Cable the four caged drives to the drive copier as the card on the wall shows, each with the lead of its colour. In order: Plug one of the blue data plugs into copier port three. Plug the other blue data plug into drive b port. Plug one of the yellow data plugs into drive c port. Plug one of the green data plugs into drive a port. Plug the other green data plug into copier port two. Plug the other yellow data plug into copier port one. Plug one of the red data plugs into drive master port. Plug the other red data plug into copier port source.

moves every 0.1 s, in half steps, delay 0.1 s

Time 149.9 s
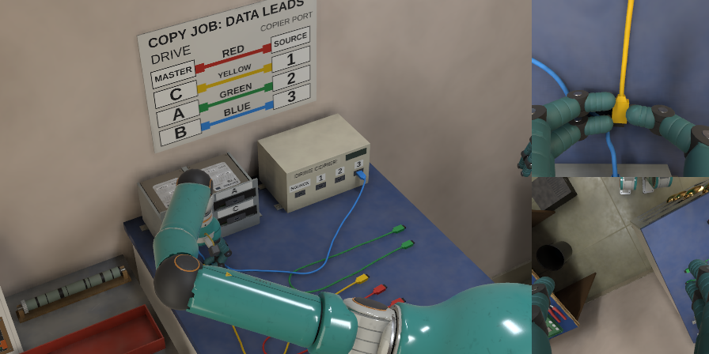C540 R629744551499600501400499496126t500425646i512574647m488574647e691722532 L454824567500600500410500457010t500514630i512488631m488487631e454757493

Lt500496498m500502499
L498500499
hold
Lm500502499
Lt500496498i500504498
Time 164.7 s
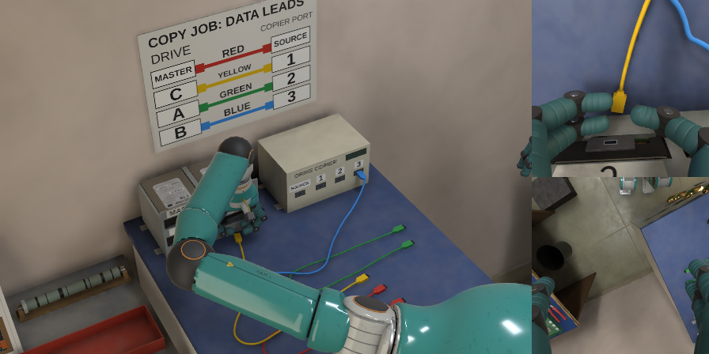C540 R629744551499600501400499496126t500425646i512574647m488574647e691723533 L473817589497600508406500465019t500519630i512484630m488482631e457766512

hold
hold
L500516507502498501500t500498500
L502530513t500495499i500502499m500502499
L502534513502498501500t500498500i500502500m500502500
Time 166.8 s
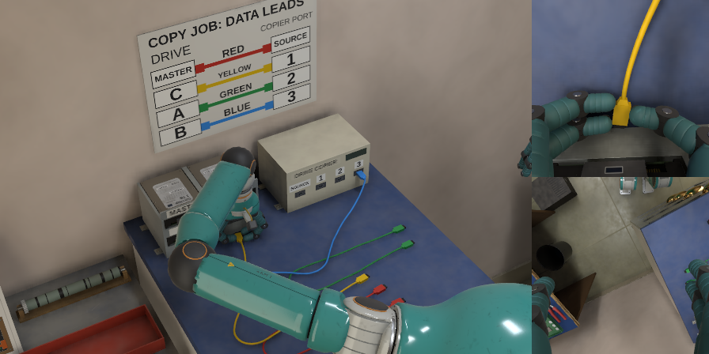C540 R629744551499600501400499496126t500425646i512574647m488574647e691723533 L473824592496599510407500463013t500516629i512488629m488485630e457769513

Lt500497499i500500501m500501499
Lt500492496i500504498m500506497
Lt500487493i500507496m500510495
Lt500487493i500509496m500510496
Li500510495
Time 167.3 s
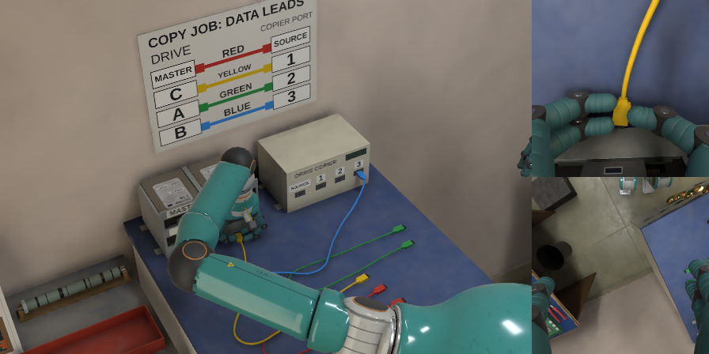C540 R629744551499600501400499496126t500425646i512574647m488574647e691723533 L473825592496599510407500463009t500514628i512489629m488488629e457769513

Li500511495
L497504501t500488493m500509496
L497502501
L498500499
L498496499
L501492498
L502484497
L504476493
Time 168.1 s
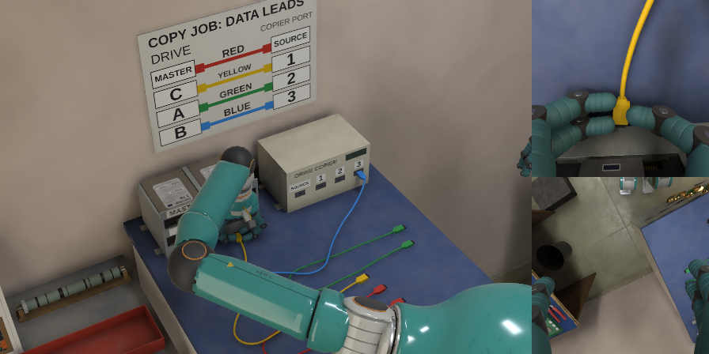C540 R629744551499600501400500496126t500425646i512574647m488574647e691723533 L473824591496599510407500463008t500514629i512488630m488488630e457768513

L509470493502494501500
L512468495501490503500
L513472498501488503500
L509480501501490503500i500512493
L504490500
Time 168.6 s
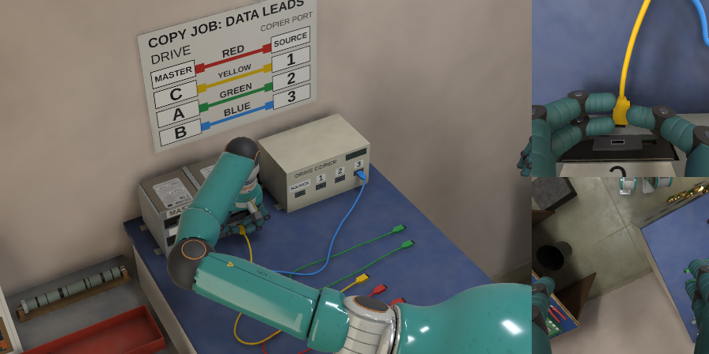C540 R629744551499600501400499496126t500425646i512574647m488574647e691723533 L475816590494599510409499458008t500514629i512488630m488488630e457766513

L502496501500498500500
hold
hold
hold
L496500507
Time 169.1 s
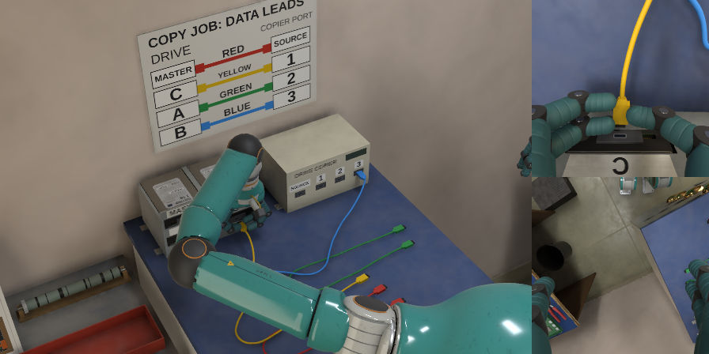C540 R629744551499600501400500496126t500425646i512574647m488574647e691723533 L476815590493599510410499456008t500514629i512488630m488488630e457766513

L493500512
L495500513
L496500511
L496500507
L497500505
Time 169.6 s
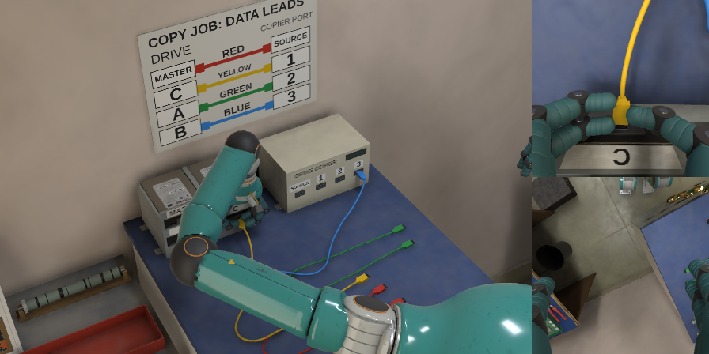C540 R629744551499600501400499496126t500425646i512574647m488574647e691723533 L474815593493599510410499456008t500514629i512488630m488488629e458767516

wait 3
L497502501
hold
hold
L495502501
L495502504
hold
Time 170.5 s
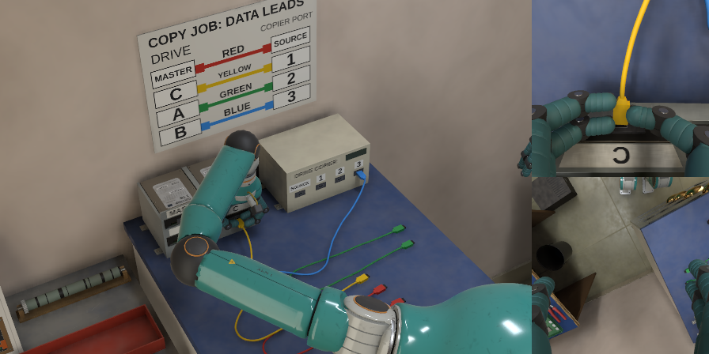C540 R629744551499600501400499496126t500425646i512574647m488574647e691723533 L474815593493599510410499456008t500514629i512488630m488488629e458767516

L495502504
Li500513492m500508496
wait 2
L495502504502504501500
L492502505502508501500
L491502507502512501500
L491502507503510502500
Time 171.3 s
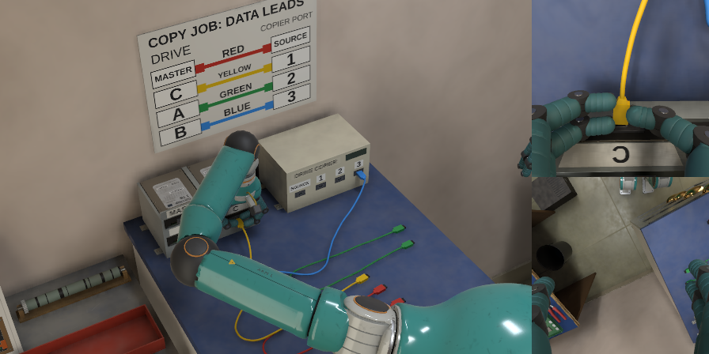C540 R629744551499600501400499496126t500425646i512574647m488574647e691723533 L474815593493599511409498459008t500514629i512488630m488488629e458767516

L493502508503506502500
hold
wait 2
L495502504t500491495i500510494m500506498
L496502502500500500500t500497498i500504498m500502499
L498506499499504497500t500501500i500499500m500499500
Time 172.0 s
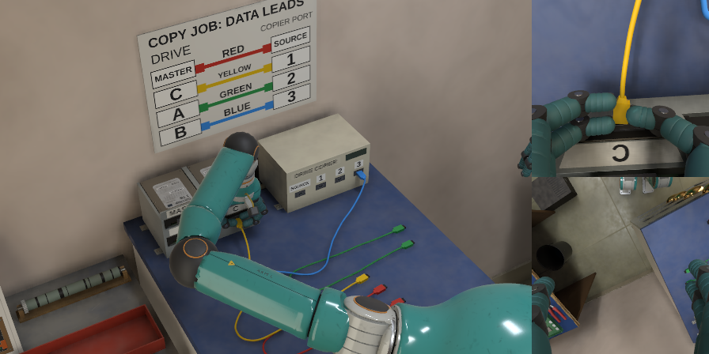C540 R629744551499600501400499496126t500425646i512574647m488574647e691723533 L473815594493599513407498464008t500514629i512488630m488488630e458767515

L500512496498508496500t500502500i500498500m500498500
L502514492495510497500t500504500i500496500m500496500
L505512491495510497500t500503500
L503506495i500498500
L501502498i500499500m500499501
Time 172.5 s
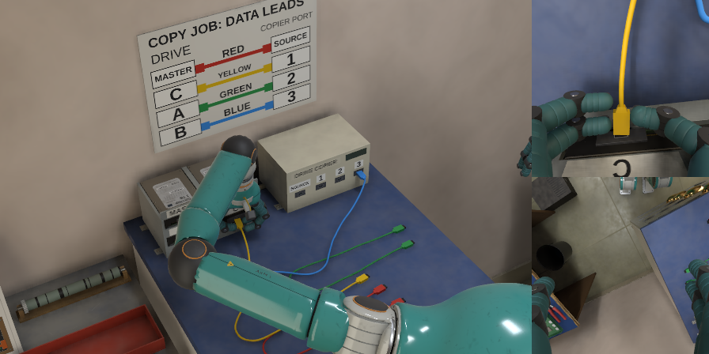C540 R629744551499600501400499496126t500425646i512574647m488574647e691723533 L474817592496599511405500470015t500517629i512485630m488485629e457767514

Li500499500
hold
Lt500495501i500504501m500503501
Lm500504500
L500500500502500501500i500505500m500505500
Lt500502500i500506500m500505500
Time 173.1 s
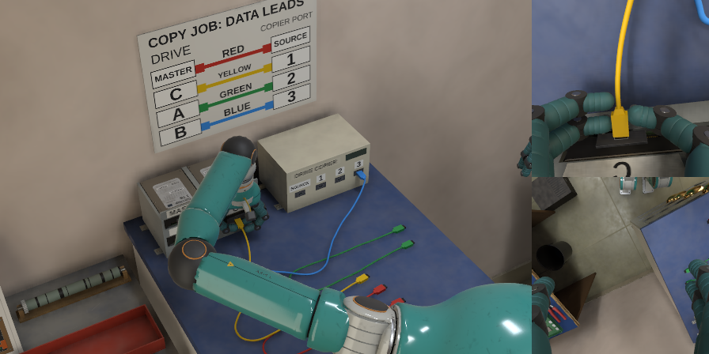C540 R629744551499600501400499496126t500425646i512574647m488574647e691723533 L474817592496599511404500471010t500514630i512487631m488486631e457767514

Li500506500m500499500
Lm500499500
Li500506499
L500500500498500499500i500506499
L502500501495500497500i500506499
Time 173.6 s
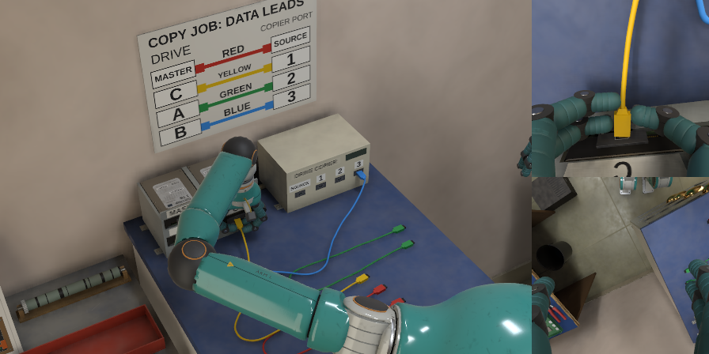C540 R629744551499600501400499496126t500425646i512574647m488574647e691723533 L474817592496599512404500471010t500517630i512493631m488486631e457767513

L503496502i500506499
L507496504496500500500t500493497i500504497m500505498
L503496506t500487493i500508493m500509495
L499498509t500482490i500511491m500512493
L500498512m500509495
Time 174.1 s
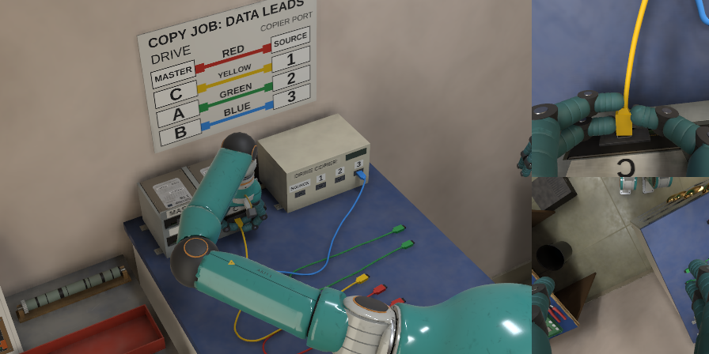C540 R629744551499600501400500496126t500425646i512574647m488574647e691723533 L474817592497600508405499470006t500516629i512496630m488490629e458768516

L501500514i500511494
L498500515i500511494
L494498515
L494500510i500511494m500509496
L493500508
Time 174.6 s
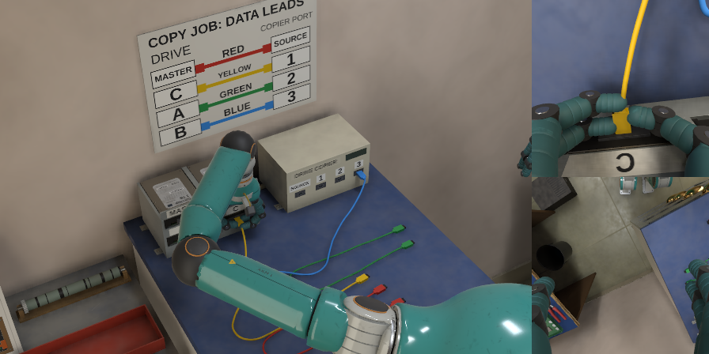C540 R629744551499600501400499496126t500425646i512574647m488574647e691723533 L474816593497600508405500470003t500514629i512497630m488490629e459769517

hold
Lm500510495
Lt500486492
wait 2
L500500504t500491495i500504497m500506497e501494498
L504500500t500500498i500492499m500497499e501490498
L505502499t500507501i500485500m500491501
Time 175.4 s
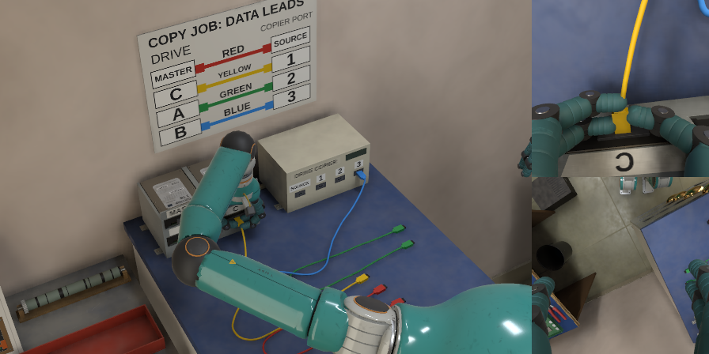C540 R629744551499600501400499496126t500425646i512574647m488574647e691722533 L474816593497600508405499470003t500513629i512497630m488490630e458768517

L506504497t500508501i500484500m500490501
Lt500508501i500487500
L501500498t500504500i500494501
Lt500501499i500499500m500499500
Lt500499499
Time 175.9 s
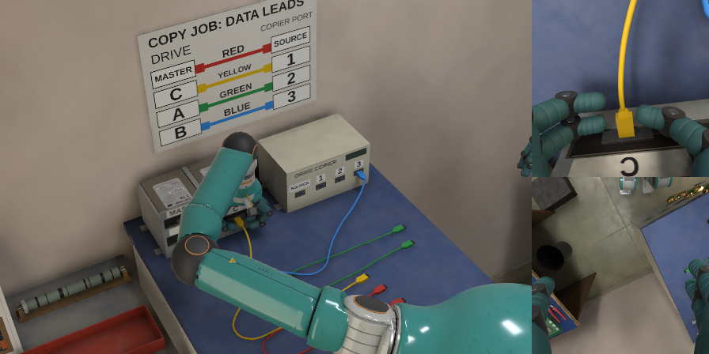C540 R629744551499600501400499496126t500425646i512574647m488574647e691723533 L475817593497600508404500471026t500522630i512479630m488480630e458767516

L500498500i500501500m500499500
L502486497
L506474490
L516466470495500497500t500501500i500499500
L531466456489504496500
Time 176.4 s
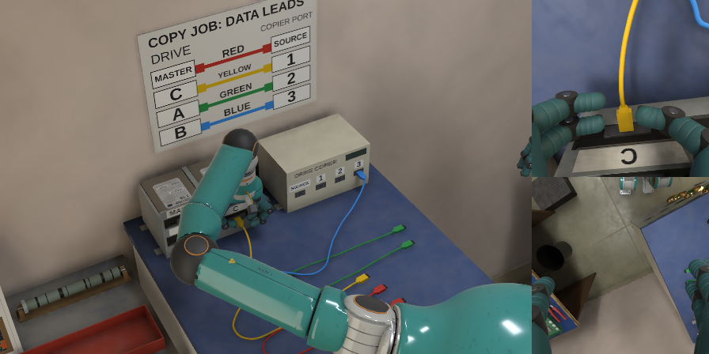C540 R629744551499600501400499496126t500425646i512574647m488574647e691723533 L476813591497600508404500471025t500522629i512480630m488479631e458766516

L563474460488518497500
L591486475489534498500
L610498498494546499500
L620504513498552499500
L621506520498556499500
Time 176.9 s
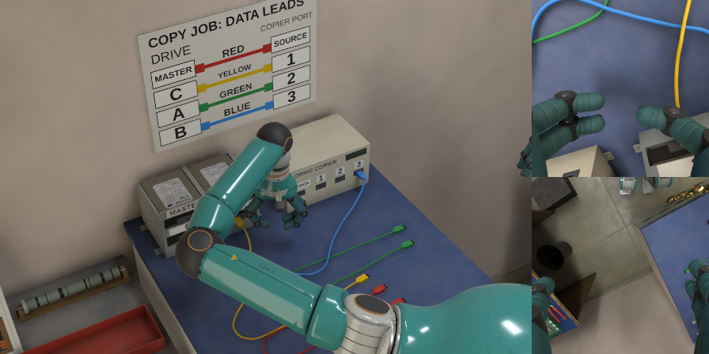C540 R629744551500600501400500496126t500425646i512574647m488574647e691723533 L498809585500600500400500498027t500523629i512479630m488479631e460766520

L621506520498558499500e551514579
L621508520500556500500
L621508520500556500500
L623508519499556497500e573508573
L622506521499556497500e575490563
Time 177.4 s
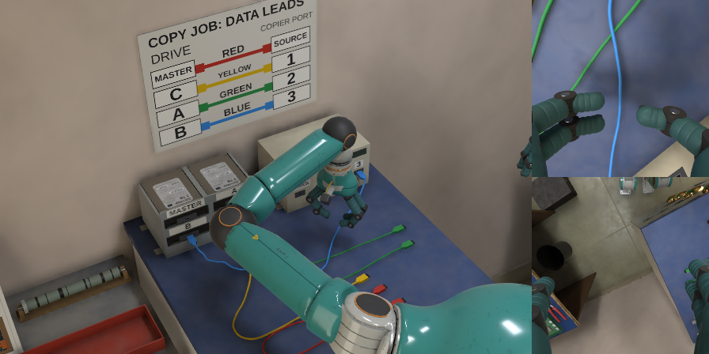C540 R629744551500600501400500496126t500425646i512574647m488574647e691723533 L530811590499600500413499549027t500523629i512479630m488479631e474771541

L614506519500554500500e581492559
L608506517501552498500e581500552
L594512514501544498500
L575512511501534498500
L543524507500520500500
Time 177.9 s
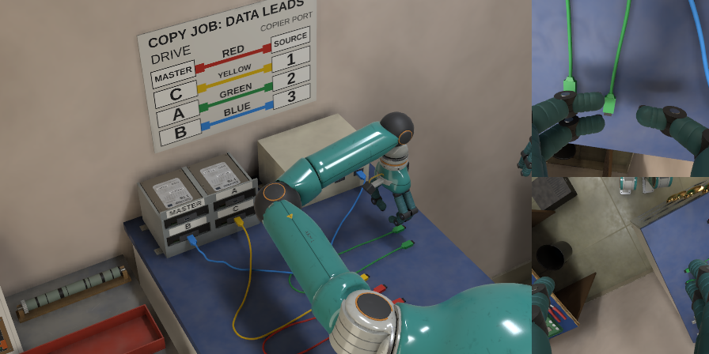C540 R629744551499600501400500496126t500425646i512574647m488574647e691723533 L559813595500600500444500583027t500523629i512479630m488479631e495770556

L517526503
L502518501
hold
hold
hold
L500516496501506498500t500499500i500501500m500501500
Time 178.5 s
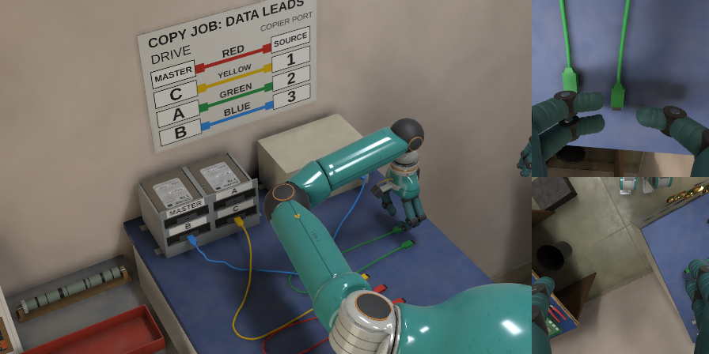C540 R629744551499600501400500496126t500425646i512574647m488574647e691723533 L563817596500600500449500586027t500523629i512479630m488479631e500773558

L502530492501510498500t500496499i500503499m500503499
L500534496500508500500t500498500i500501500m500501500
L501528498t500496499i500503499m500503499
L500520500t500501501i500499501m500500501
L500514500t500499500i500502500m500502500
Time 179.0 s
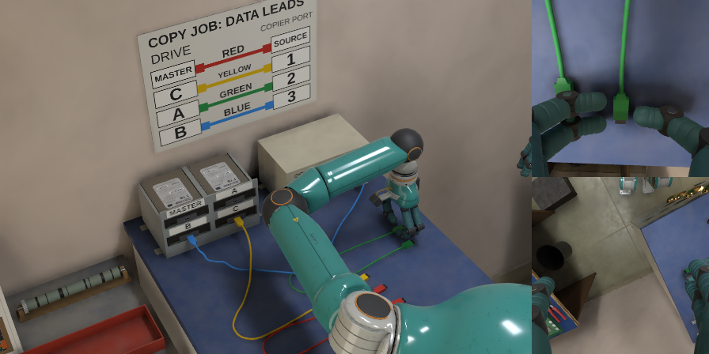C540 R629744551499600501400499496126t500425646i512574647m488574647e691723533 L563823595500600500453500588022t500520629i512480630m488481630e499777558

L500508500t500501501i500500501m500500501
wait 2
Lm500499500
Lt500496500i500503500m500504500
L500504500i500504500m500505500
L500502500t500496500
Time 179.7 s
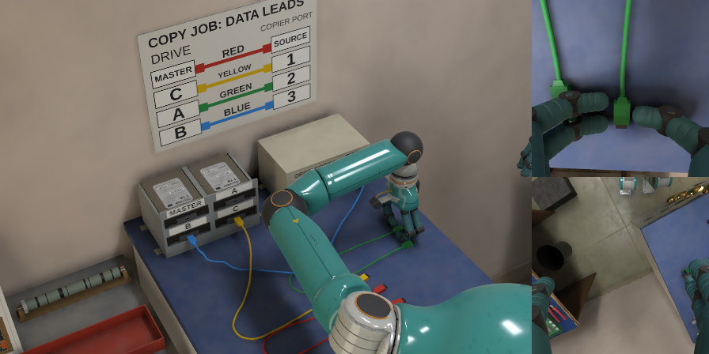C540 R629744551499600501400499496126t500425646i512574647m488574647e691723533 L563824595500600500453500588019t500518629i512483630m488483630e499777558

L498500499t500497500i500504500m500505500
Lt500497500i500504500m500504500
Li500504500m500505500
Lt500499499i500501499m500501499
Lt500494496i500505497m500505497
Lt500489493i500508495m500508495
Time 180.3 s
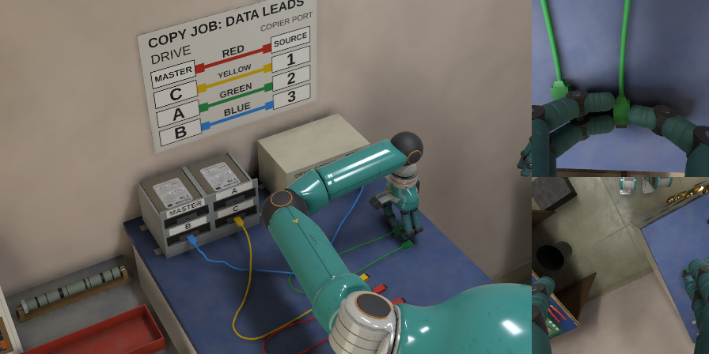C540 R629744551499600501400499496126t500425646i512574647m488574647e691723533 L563824595500600500453500588011t500515630i512487631m488488631e499777558

Lt500488493i500510495m500510495
Lt500488493i500510495m500511495
Lt500488493i500511495
hold
L500500500t500487492m500511494
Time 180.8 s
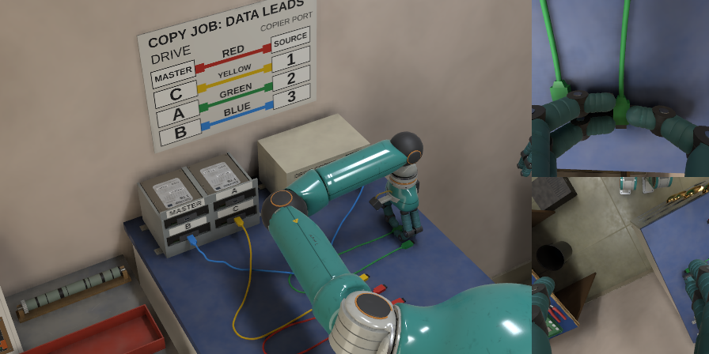C540 R629744551499600501400499496126t500425646i512574647m488574647e691723533 L563824595500600500453500588009t500514629i512488630m488489630e499777558

L500496500
L501490503
L501484503
L500480500
L492468498
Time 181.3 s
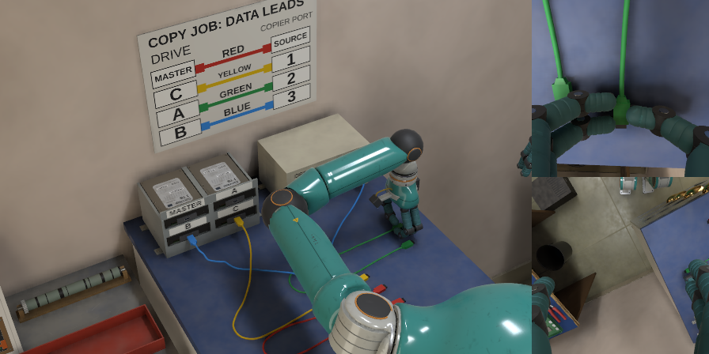C540 R629744551499600501400500496126t500425646i512574647m488574647e691723533 L563823595500600500453500588008t500514629i512488630m488489630e499776558

L479458497500496500500
L451456492501480498500
L424460488501464498500
L396470483503448499500
L381476481503436499500e412480437
